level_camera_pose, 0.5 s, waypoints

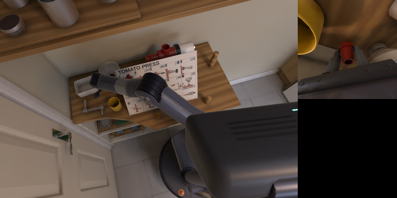R -260 928 488, 17 94 29, -87 0 50, 39. Base. Camera 974, -6 91 40, 100 7 0
R435732372517594529413500550039 B500500500

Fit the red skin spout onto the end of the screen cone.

R438694397499598522423485562030
